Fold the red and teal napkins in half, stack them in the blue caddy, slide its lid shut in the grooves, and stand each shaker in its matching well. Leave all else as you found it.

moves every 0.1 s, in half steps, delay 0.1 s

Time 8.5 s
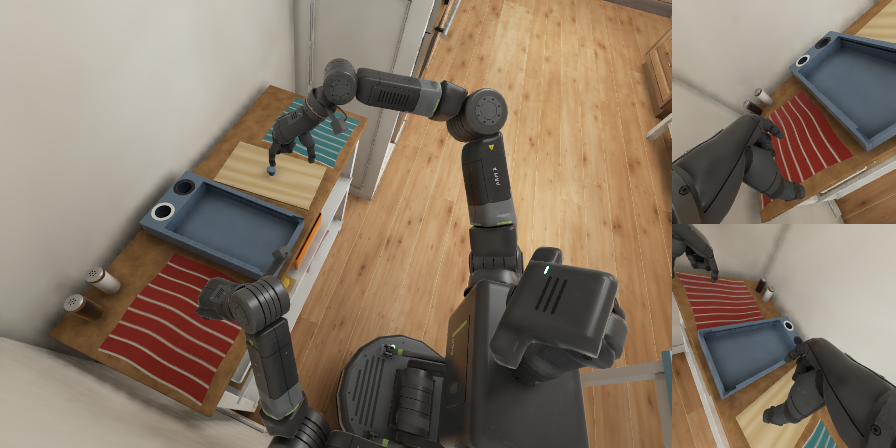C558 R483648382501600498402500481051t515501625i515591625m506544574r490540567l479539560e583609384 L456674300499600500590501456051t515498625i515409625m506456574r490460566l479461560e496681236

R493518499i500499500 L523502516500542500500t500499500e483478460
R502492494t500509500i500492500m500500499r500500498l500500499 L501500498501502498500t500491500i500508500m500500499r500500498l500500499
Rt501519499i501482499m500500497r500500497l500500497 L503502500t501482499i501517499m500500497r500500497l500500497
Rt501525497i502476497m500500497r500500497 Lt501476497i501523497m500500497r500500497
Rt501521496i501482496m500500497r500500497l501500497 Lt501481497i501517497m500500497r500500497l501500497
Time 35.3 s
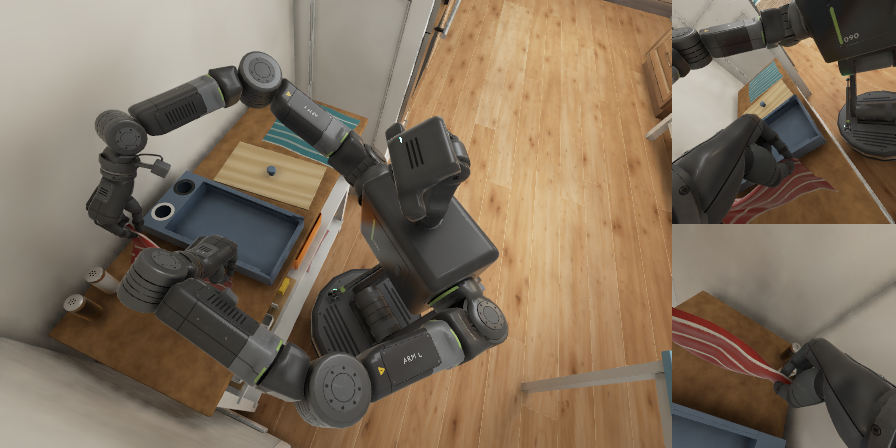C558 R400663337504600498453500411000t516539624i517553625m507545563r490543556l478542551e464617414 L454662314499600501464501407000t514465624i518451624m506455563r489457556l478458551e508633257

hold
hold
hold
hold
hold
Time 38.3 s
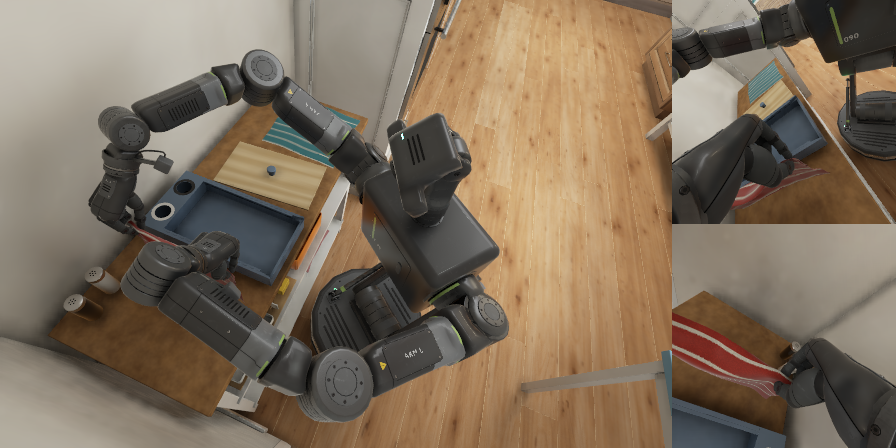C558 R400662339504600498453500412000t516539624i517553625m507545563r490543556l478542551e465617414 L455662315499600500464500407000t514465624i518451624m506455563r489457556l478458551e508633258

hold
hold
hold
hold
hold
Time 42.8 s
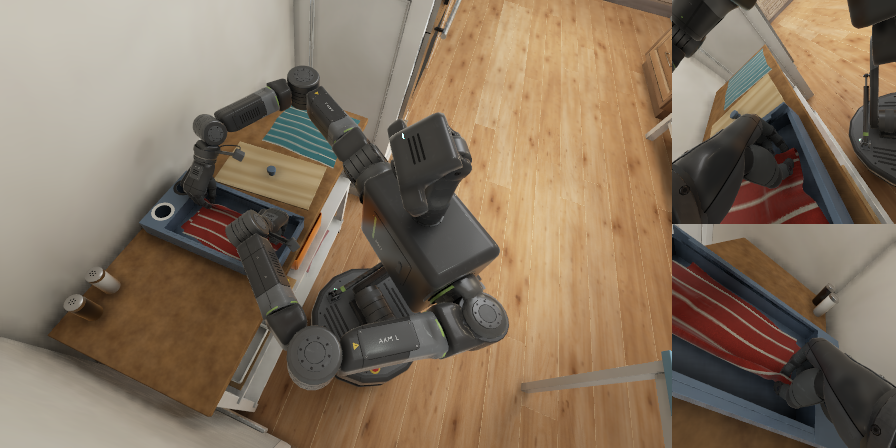C558 R421703385504600498454500411000t516539624i517553625m507545563r490543556l478542551e488650457 L474704359499600501465500406000t516461621i516440623m506456571r490460563l479461557e501654269

L506500508504500498500t500501501i500500501m500500497
L510500513t500503502i500496502m500500497r500500497l500500498
L510500516t500504502i499496502m500500497l500499498
L512502517i499497501r500499499l500499499
L510502513t500502501i499498501m500500501l500499501
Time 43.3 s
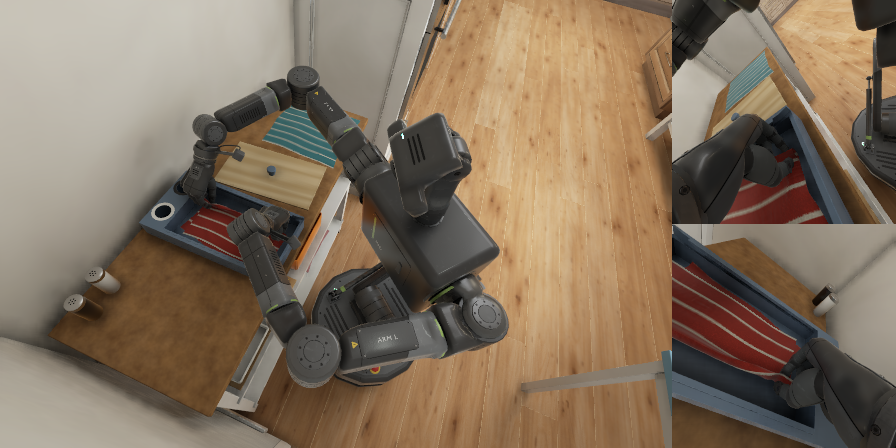C558 R421703385504600498454500411000t516539624i517553625m507545563r490543556l478542551e488650457 L475704361500600502465502406000t515462623i516439624m507456566r490460559l479460553e500654270

L506504508m500500502r500499502l500500502
Lt500502501i499497501m500500504r500500503l500501503
Lm500500504r500501504l500501503
Lm500500504
Lr500500502l501500502
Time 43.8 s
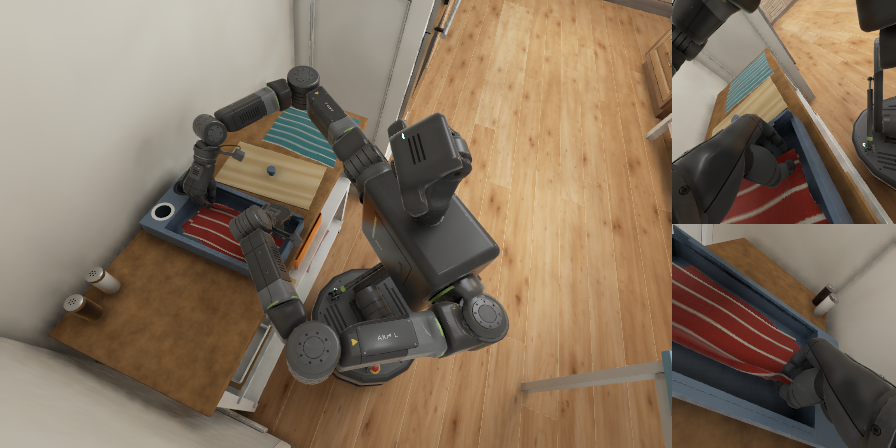C558 R421703385504600498454500411000t516539624i517553625m507545563r490543556l478542551e488650457 L476704363500600502465502406004t515465624i515436625m507456570r490460563l478460557e500654272

L504502498
L502490494t500507501i500495500m500500501r500500501
L502478488t500517501i500487500m499500502r500500502l500500501
L497476472501500498500t500523500i500482500l500500501
L497484456501500496500t500518500i500486500m500500502
L495494447502500494500m500500501l500501501
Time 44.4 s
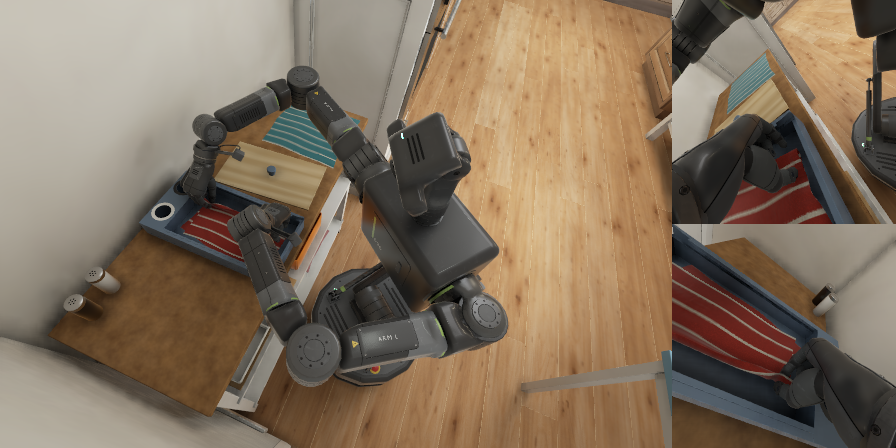C558 R421703385504600498454500411000t516539624i517553625m507545563r490543556l478542551e488650457 L476701361500600502465502406025t515480625i515423626m506456573r490460566l479460559e501653270

L496498445502500494500t500504500e511504465
L495506452
L496510463500500497500
L501516480500500497500
L500514490
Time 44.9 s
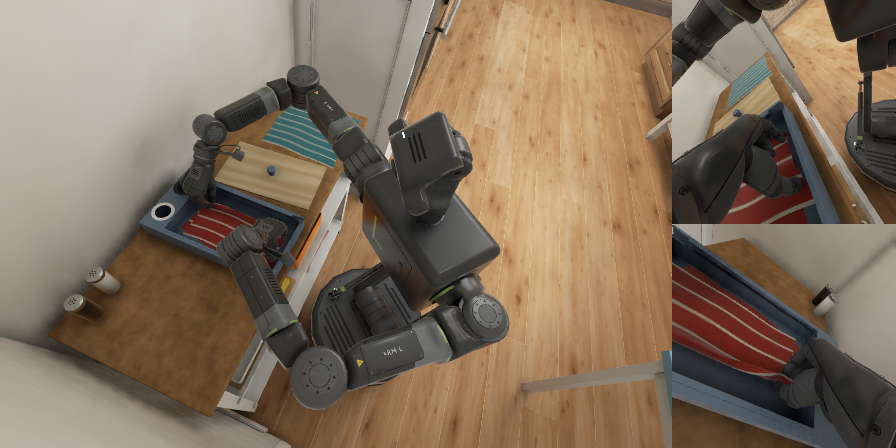C558 R421703385504600498454500411000t516539624i517553625m507545563r490543556l478542551e488650457 L474702349504600504465505406039t515490625i515416625m506457574r490460566l479461560e503655261

hold
hold
Lt500501500
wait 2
L499502494
L495502491
L491502485t500502500
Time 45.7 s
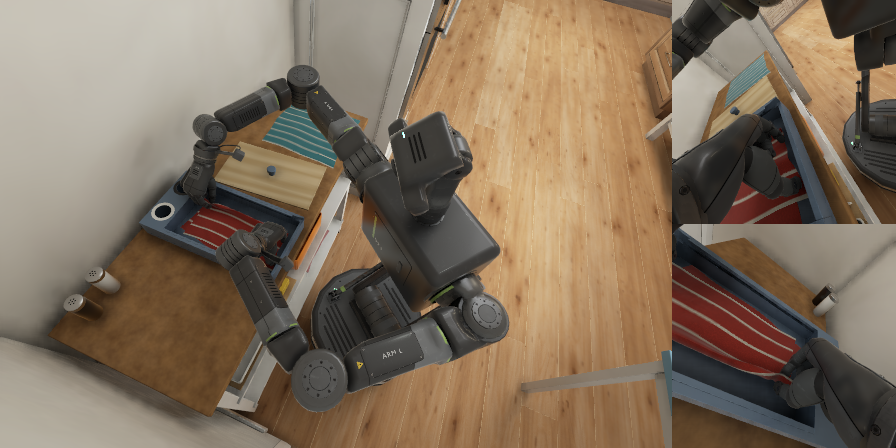C558 R421703385504600498454500411000t516539624i517553625m507545563r490543556l478542551e488650457 L474703348505600503465505406038t515490624i515416625m506457574r490460566l479461560e503656261

L491502482
L491502482t500503500
L493502484
L496502489
Lt500503500
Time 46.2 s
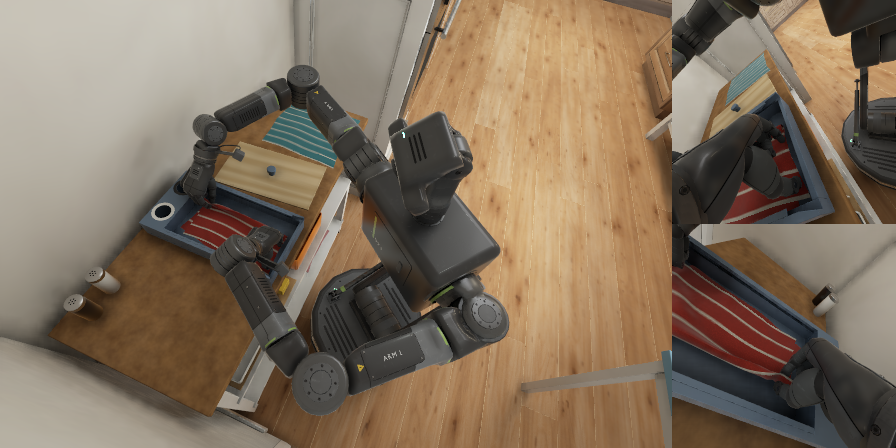C558 R421703385504600498454500411000t516539624i517553625m507545563r490543556l478542551e488650457 L472703344505600503465505406038t515490624i515416625m506457574r490460566l479461560e504657259

hold
Lt500503500
Lt500503500
R504496501t500511496i501490496m500500501 L501498498
R505494507t500502499i500499499m500500502r500498503l501498502 L503492500t500503500
R507490511t499492500i499509500m500499506r500497507l501497505 L503484503t500503500
R507484511t499488501i498512501m500499506r500498509l501498507 L506476505t500501500
R508470506i498512501l500499506 L507464511t500498500
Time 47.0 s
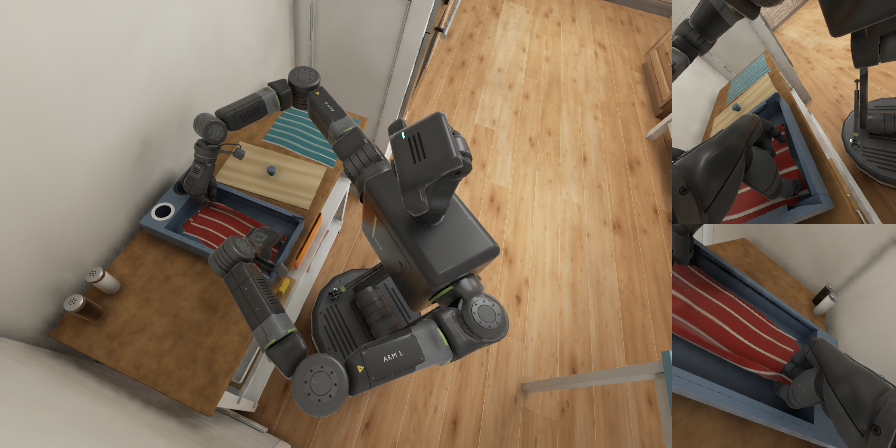C558 R421703386504600498454500411000t516538623i516555624m507545566r490541559l479540553e489651457 L471702344505600504465505406041t515493624i515416625m506457574r490460566l479461560e504657259

R503450500m500500502l500500503 L510450516e495468512
R499432494i500502500m500500502 L511438522e495460519
R501426493m500500502 L514432524e496460520
R501428493m499500502 L512436523e498466519
R502440494m499500502 L512446517e498462519
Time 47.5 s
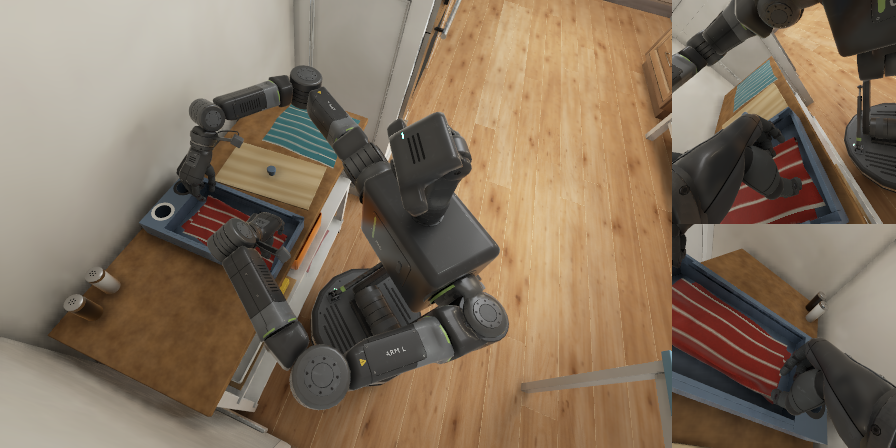C558 R421690387504600498454500411013t515527625i515567625m507544571r490540566l479539559e489650457 L473690348505600504465505406040t515491624i515416625m506457574r490460566l479461560e503649262

R499458494m500500502 L508464512e500470513
R501478496m500500502 Le501482508
hold
L501498498
hold
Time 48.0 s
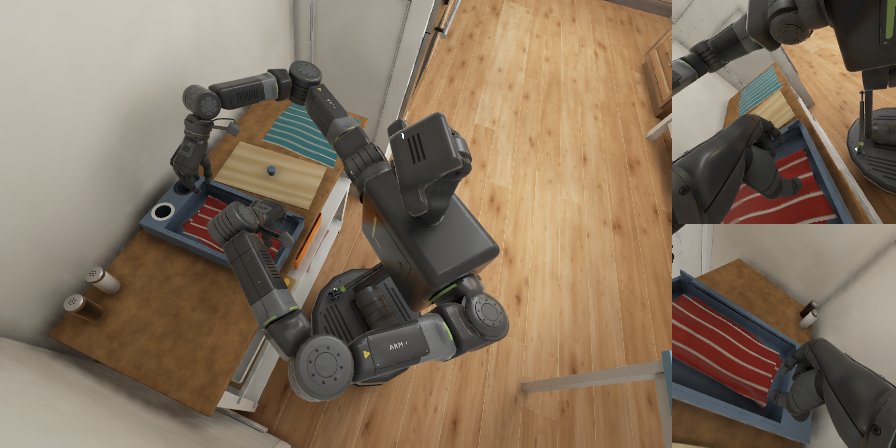C558 R421682386504600498454500411013t515527625i515567625m506544574r490540566l479539559e488646456 L474682351505600504465505406040t515491624i515416625m506457574r490460566l479461560e503643264

hold
hold
R503496497500494500500t500495500i500505500 L509496515499494502500
R501494493500488500500t500489500i500511500 L513496531499488502500
R500494490502482501500t500485500i500515500 L522494552497482503500
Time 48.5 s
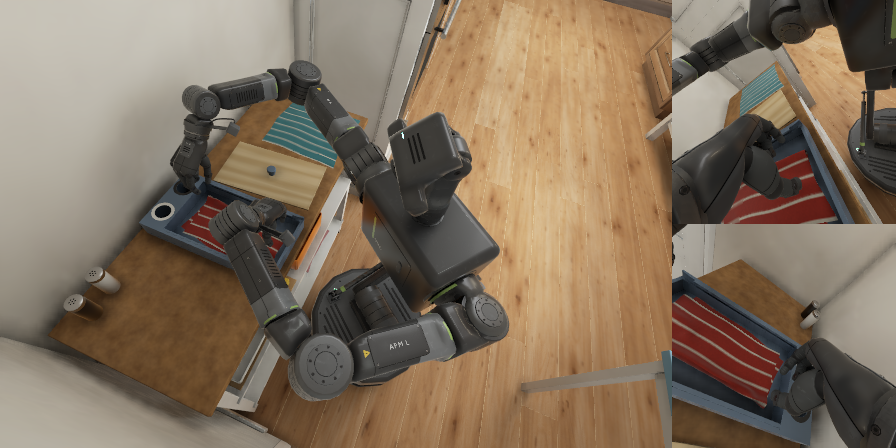C558 R421682385504600498456500410018t515524625i515569625m506544574r490540566l479539559e487646456 L475682353505600503468505405040t515491624i515416625m506457574r490460566l479461560e503643264

R500494487500478503500t500487500i500512500 L525492564496478505500
R501494486500476503500i500507500 L527490568496476505500e499458543
R501492486499476502500 L525492564497476503500
R502494488500480500500 L521494551497480503500
R500494490500486500500 L516496534499486502500
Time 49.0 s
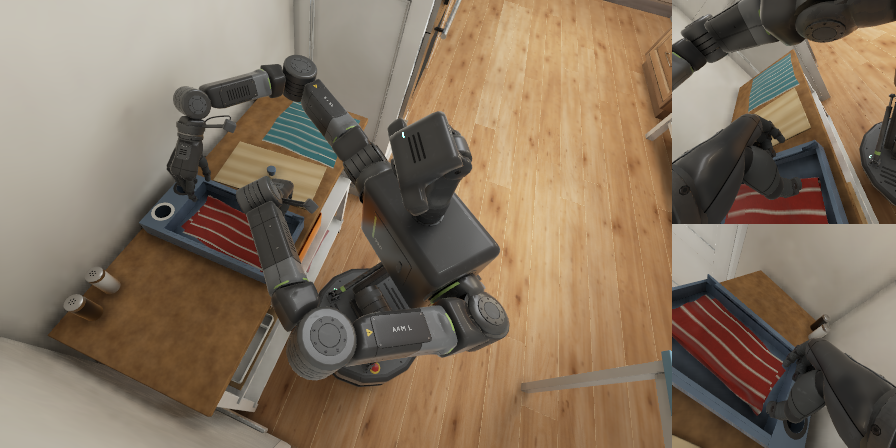C558 R420681383503600499474500403040t515509625i515584626m506544574r490540566l479539559e484641453 L480681368502600501486501401040t515491624i515416625m506457574r490460566l479461560e503635272

L507496516
L506498505
hold
hold
hold
B498498499
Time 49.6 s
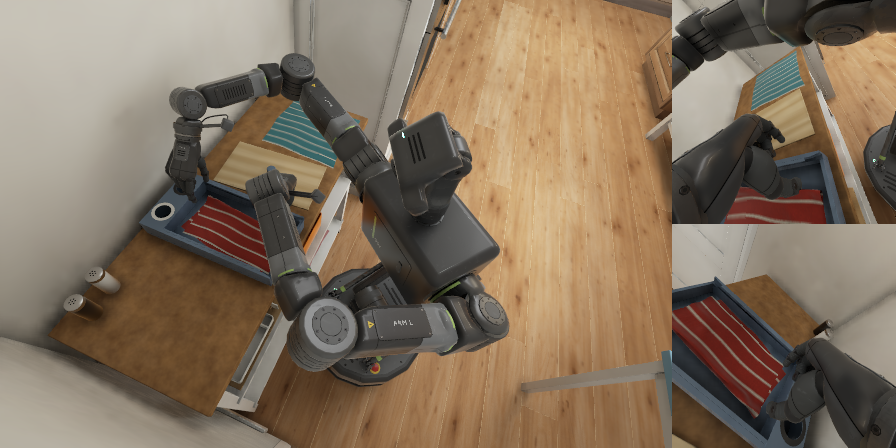C558 R420681382503600499478500402040t515509625i515584626m506544574r490540566l479539559e483639451 L481681372501600500490500400040t515491624i515416625m506457574r490460566l479461560e503632275

B493492495
B486484490
B477475485
L504498508499500502500 B470467481
B464461477
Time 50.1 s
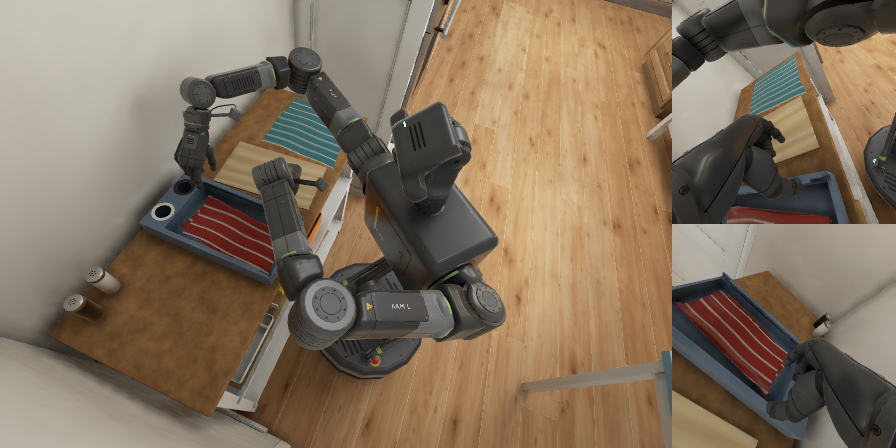C558 R424681396503600499475500403040t515509625i515584626m506544574r490540566l479539559e488639461 L485681384501600501487501401040t515491624i515416625m506457574r490460566l479461560e503632285

B459456474
L503498497 B456453472
B453450470
B452449469
L504498501 B453450469
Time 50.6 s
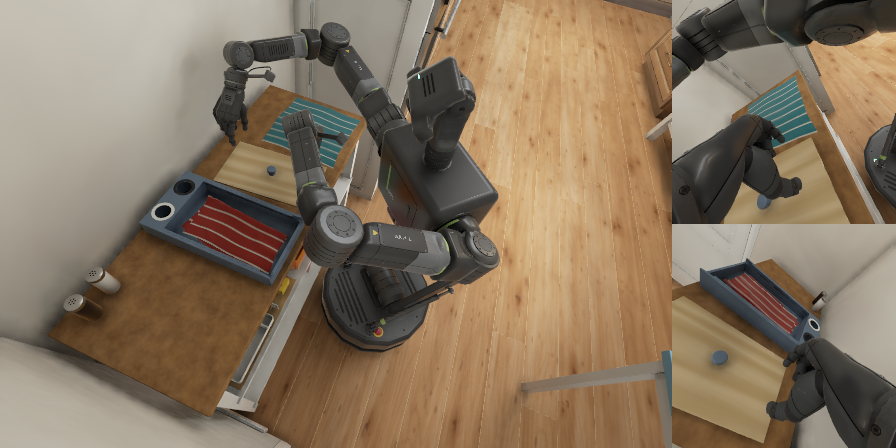C558 R440681441503600499466500406040t515509625i515584626m506544574r490540566l479539559e509639498 L499681423501600500477500403040t515491624i515416625m506457574r490460566l479461560e508632320

B455452471
B459456473
B463460476
B469467479
B475474484
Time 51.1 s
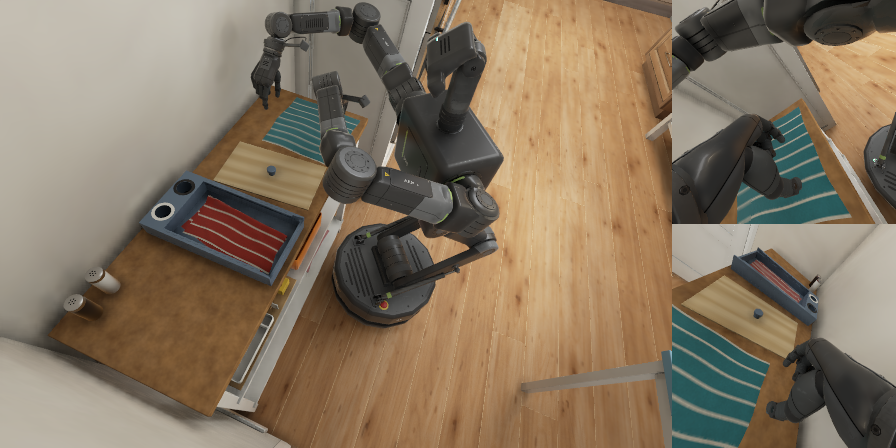C558 R461681483503600498457500410040t515509625i515584626m506544574r490540566l479539559e535639534 L518681460501600500468500405040t515491624i515416625m506457574r490460566l479461560e516632357

B483482489
B491490495
hold
hold
hold
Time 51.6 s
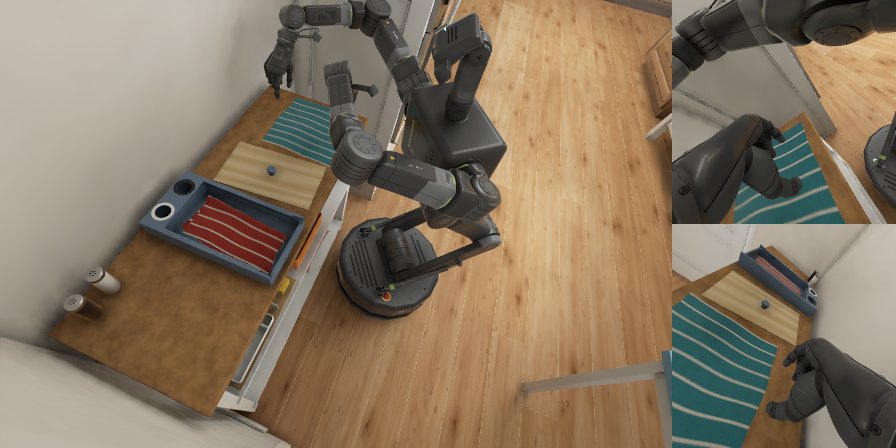C558 R468681495503600498454500411040t515509625i515584626m506544574r490540566l479539559e546639546 L524681469501600500465500406040t515491624i515416625m506457574r490460566l479461560e520632370

hold
hold
hold
hold
hold
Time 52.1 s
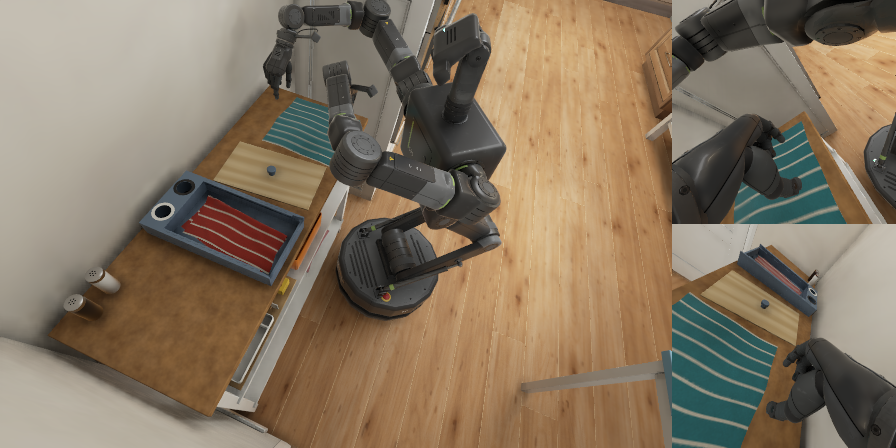C558 R467681495503600498454500411040t515509625i515584626m506544574r490540566l479539559e545639546 L524681470501600500465500406040t515491624i515416625m506457574r490460566l479461560e520632370

R503522497 L503522497
R504550498 L503550497
R503578500 L503578497
R501586498 L500588497499500502500e487562503
R503590497 L501590496e486582504
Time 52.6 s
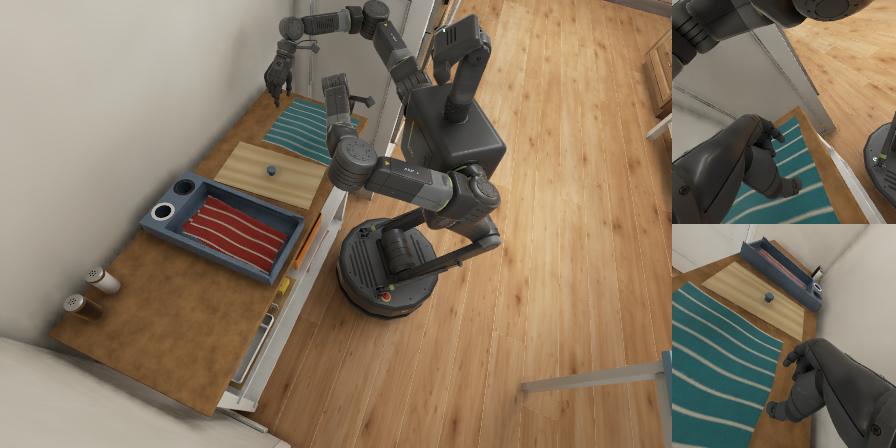C558 R467692495503600498454500411040t515509625i515584626m506544574r490540566l479539559e545641547 L523692469501600500465500406040t515491624i515416625m506457574r490460566l479461560e519637370

R504578495 L501578496e490578502
R503556497 L501556496500500500500e496556502
R504534498 L501536498e499538504
R503516500 L503516500
hold
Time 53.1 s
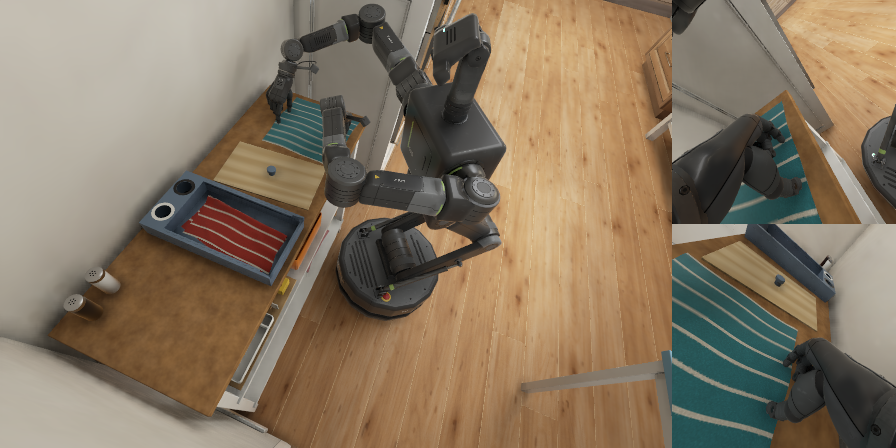C558 R467707494503600498454500411040t514509625i515584626m506544574r490540566l479539559e544644546 L523707469501600500465500406039t515491624i515417625m506457574r490460566l479461560e517653370

Li500498500
Rt501501500
hold
R501504496t501505500i500495500 L499504492t500494500i500506500
R496504486501502498500t501511500i500489500 L496504483500500500500t500489500i500511500
R493504476i500488500 L491504477t500488500i500512500
R492504475t501498500i500488500 L489504473t501489500i501499500
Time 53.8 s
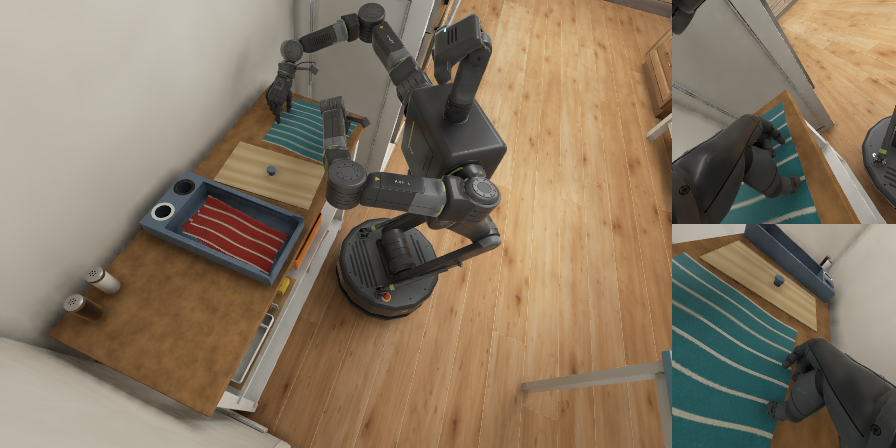C558 R467707493503600499454500411034t515512625i515578626m506544574r490540566l479539559e543643546 L523707468501600500465500406033t515486624i514421626m506457574r490460566l479461560e517654369

R492504475t500499500i500491500 L489504473t500490500
R492504475t501517498i502487497m500500499r500500499 L489504473t500492500
R495504478t502536492i504477491m500500497r500500497l501501498 L491504477t500499499i501512499m500500499
Rt504549485i505469484 Lt501487495i503530495m500500497r500500497l500499498
Rt504541484i504474486m500500497r500500497l501501497 Lt503473488i505544487l501500497
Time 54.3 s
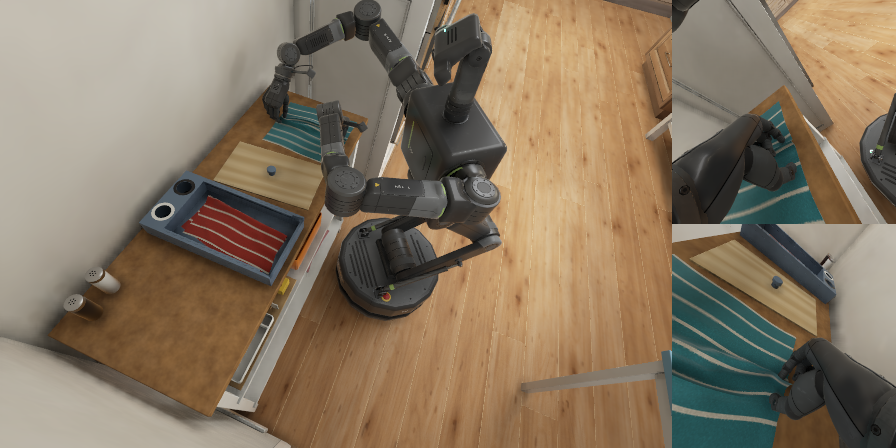C558 R465707488503600499453501411000t516532622i518550619m506544572r490540564l479539558e539640543 L520707463501600500465501406018t516470623i515419625m506456574r490460566l479461560e517655364

Rt503527488i503481490m500500497r500500497 Lt503469486i505541484m500500497r500500497l501499497
Rt503527488i503480490m500500497l500500498 L503498497t502477490i502524489m500500497r500500497l501499497
Rt503527488m500500497r500500497l500500498 Lm500500497
Rt503523491i503483493m500500497l500500498 Lt503476488i503525487m500500497r500500497l500500498
Rt502519493i502487495m500500497r500501497l500501498 Lt504476488i504525487m500500497l500500498
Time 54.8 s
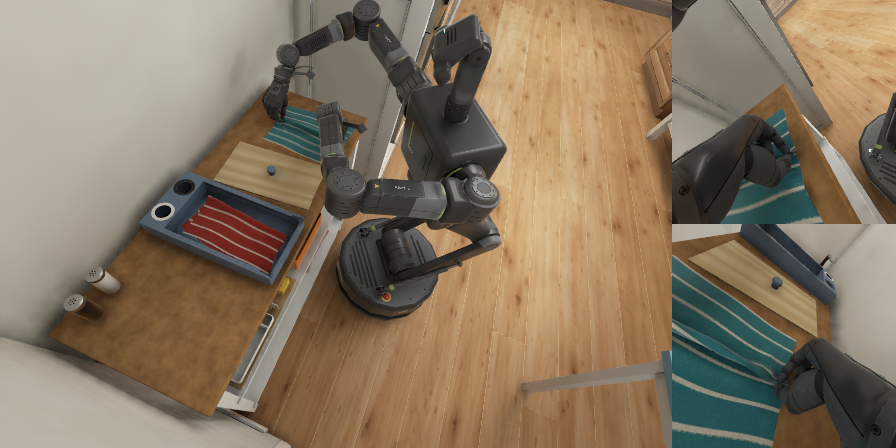C558 R464708487503600499454501411000t515536622i518549620m506544567r490540560l479540554e538640543 L520707462501600500465500406000t515457620i517444622m506456568r491459561l479460555e517655363

Rt502517494i502489496m500500497l500501498 Lt504480491i504522490m500500497r499500497l500500498
Rt501514496i501492498m500500497r500501498l500501498 Lt503485494i503518493m500500497l500499498
Rt501510498i500495499m500501498r500501498 Lt502490497i502513496m500500497r500499498l500499498
Rt500507499i498498500l500501499 Lt501494499i500508498m500499498r500499498
Rt501505499i500499501r500501499 Lt500497500i498504499l500499499
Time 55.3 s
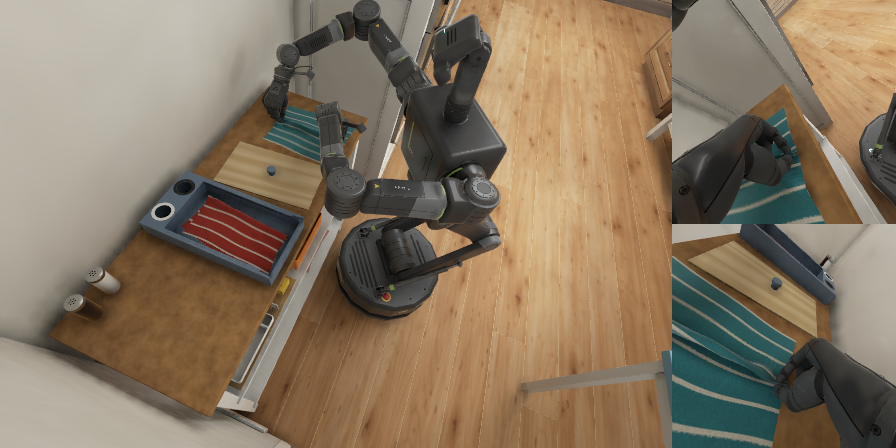C558 R464707487503600499454500411000t515535623i518548623m506545563r490542556l478541551e538640543 L520707462501600500466500406000t515458621i518444623m506456564r490459557l478459552e517655363

Rt501503500i500500501m500500501r500501500 Lt502499501i500502500m500499499r500499499
Rt501502500i500500501m500499502r500500502l501499502 Lt502500501i499500501m500499500r500498500
Rm500499503r500499503l501499503 Lt502500501i499498501m500500502r500499501l501501501
Rt500501500i499500500m500499504r500499504l501499503 Lm500501504r500500503l501501502
R502502501t500505499i500497499m500500504l500499503 L501500498t502496499i500501500m500501504r500501503l501501503
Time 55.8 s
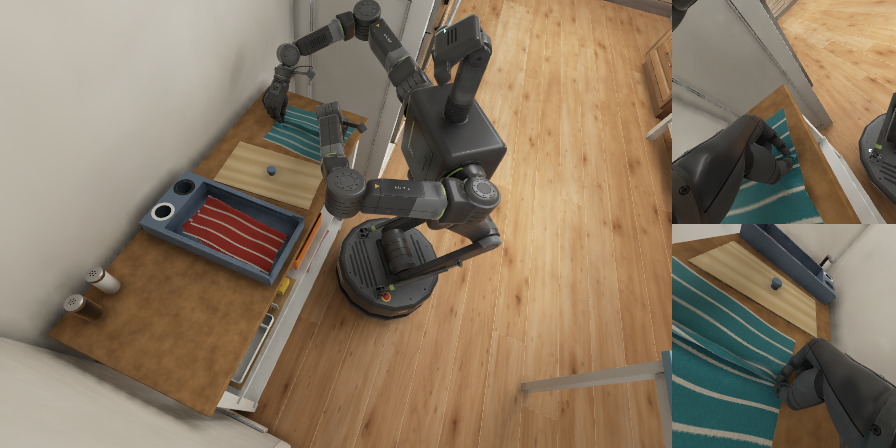C558 R464707487503600499453500411000t515536624i517550625m506544566r490542559l479541553e538640543 L520707462501600500465500406000t514461623i517445624m506455564r490458557l479459552e517655363

R502500501t501510497i501492497m500500501l500499501 L501498498t502491497i501506498m500500502l500500501
R500498503t502513495i502489495m500501498r499501498l500500498 L501496498t503489496i502509497m500499499r499500499l500500499
Rt501514495i502488495m500500497 Lt503489496m500500497r499499498l500499498
Rm500500497r500501497 Li501509497m500500497r500499498
Rm500500497r500501498l500501498 Lt502489496r500499498l500499499
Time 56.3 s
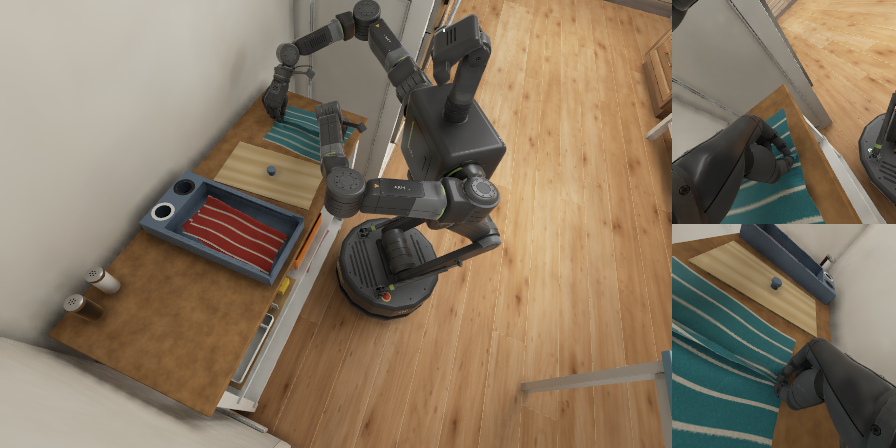C558 R464707487504600499454501411000t515536624i517550624m506544566r490542558l478540553e538640543 L520707462501600500465500406000t514460623i517446624m506456565r490458558l478459552e517655363

R503490500m500501498r500501498 L503490500m500499499
R503476500 L501478498l500500499
R501460498 L503460500
R503446497 L503448497
R503430497 L504432498e503460503
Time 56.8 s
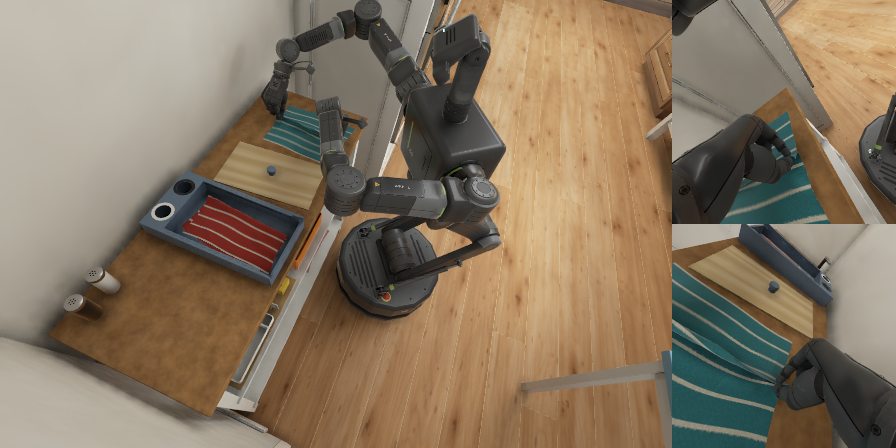C558 R464702487503600499454501411000t515536624i517549624m506545563r490543556l478541551e539639543 L520702462501600500465500406000t514460623i517446624m506455563r490457556l478458551e517653363

R503410497 L501414498e505452504
R503400497 L501400498t503488496e508436509
R504396498 L501396498e514422509
R503394500 L503394500e521408509
R503392503e499476492 L503394500500502500500i502509496e525408513
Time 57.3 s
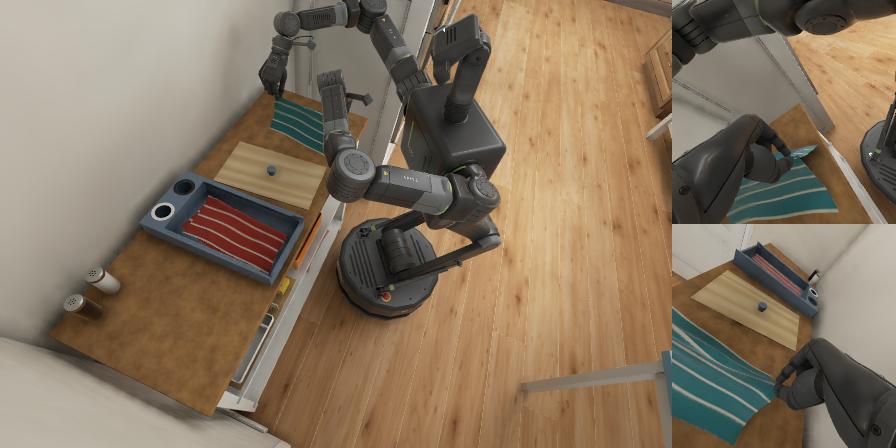C558 R464680487503600499454500411000t515536624i517549624m506545563r490543556l478541551e541634543 L520680462501600500465500406000t514459623i517446624m506455563r490457556l478458551e518639363

R512406517500508500500e513484500 L503408503500508500500e523430519
R525430542501518498500 L505430507501520498500e516460531
R530454555500524500500 L507454511501524498500e509482536
R528478548500522500500 L507476511500522500500e506492533
R519492531500514500500 L503490505500514500500e504496524
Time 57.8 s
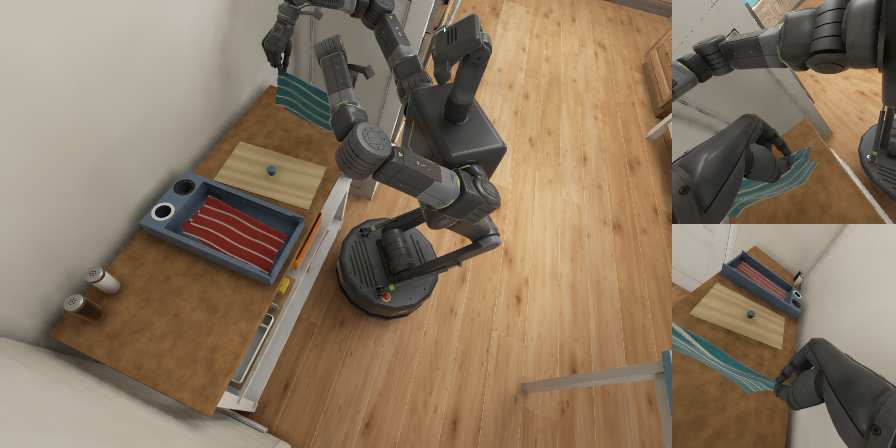C558 R468662496503600498443500418000t515536624i517549624m506545563r490543556l478541551e547632545 L521662464501600500454501411000t514459623i517445624m506455563r490457556l478458551e523624368

Lt502489496
R503496500
hold
hold
hold
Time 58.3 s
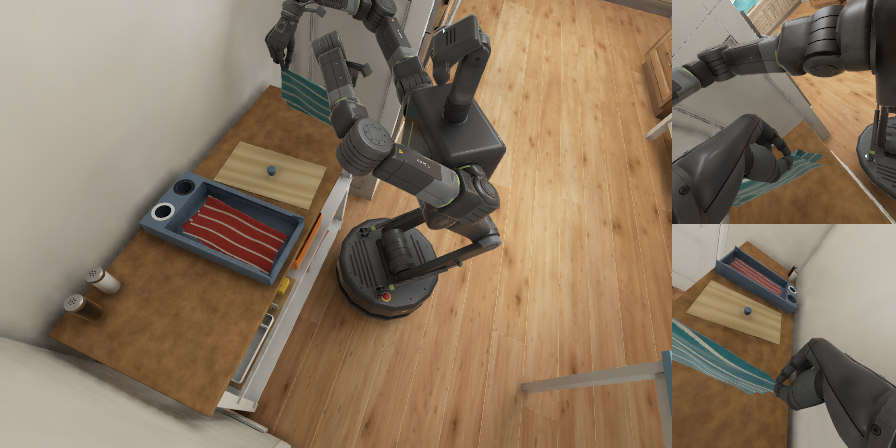C558 R470661498503600498440500420000t514536624i517549624m506545563r490543556l478541551e549635547 L521661464501600500450501413000t514459623i517445624m506455563r490457556l478458551e524623370

hold
hold
hold
R503496500
hold
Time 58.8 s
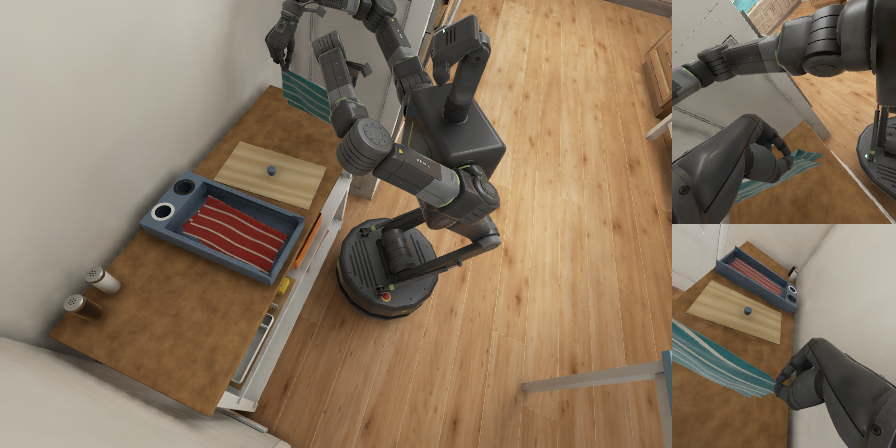C558 R470661499503600498440500420000t514536624i517549624m506545563r490543556l478541551e549635547 L521661464501600500450501413000t514459623i517445624m506455563r490457556l478458551e524623370

hold
hold
R503498497
hold
hold
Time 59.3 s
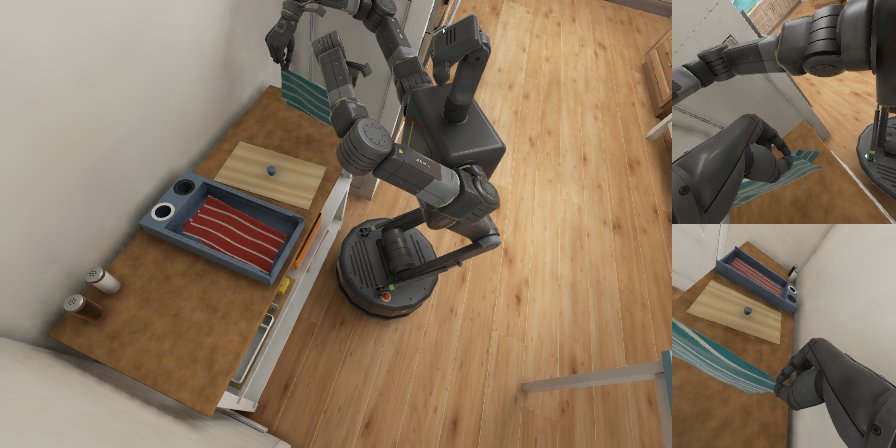C558 R470661499503600498440500420000t514536624i517549624m506545563r490543556l478541551e549635547 L521661464501600500450501413000t514459623i517445624m506455563r490457556l478458551e524623370

hold
hold
hold
hold
hold
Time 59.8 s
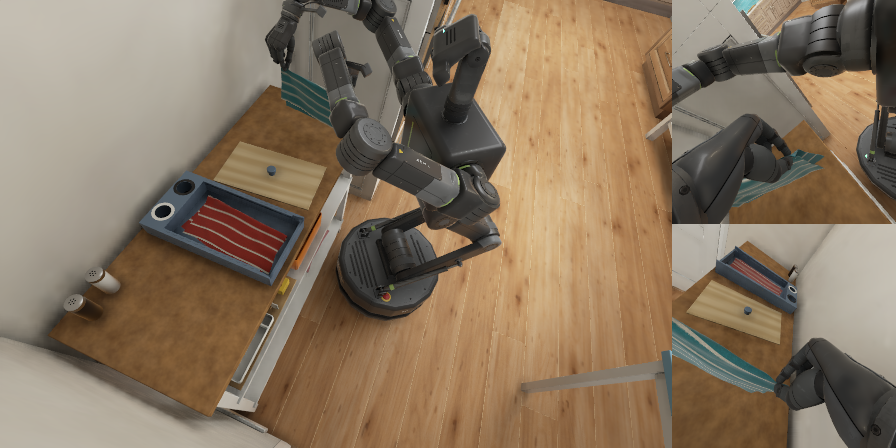C558 R470661499503600498440500420000t514536624i517549624m506545563r490543556l478541551e549635547 L521661464501600500450501413000t514459623i517445624m506455563r490457556l478458551e524623370

hold
B501501501
B506506509
B515515523
B525527540
